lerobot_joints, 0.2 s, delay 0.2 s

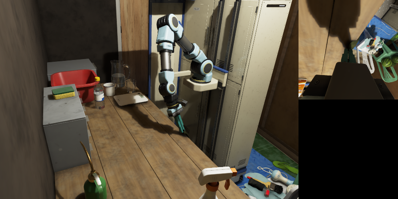R joints 87 43 33 122 10 23 92, 466 -452 27, 36 24 -90, -33 94 12, 3. Torso joints 613. Camera 1288 -1018 676, -82 37 -43, 40 92 1
{"j1.pos": 87.0, "j2.pos": 42.5, "j3.pos": 33.2, "j4.pos": 122.0, "j5.pos": 9.7, "j6.pos": 22.8, "j7.pos": 92.1, "grip.pos": 3, "t1.pos": 613.0}

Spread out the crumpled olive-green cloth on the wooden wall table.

{"j1.pos": 87.0, "j2.pos": 42.5, "j3.pos": 33.1, "j4.pos": 122.0, "j5.pos": 9.7, "j6.pos": 22.8, "j7.pos": 92.1, "grip.pos": 6, "t1.pos": 613.0}
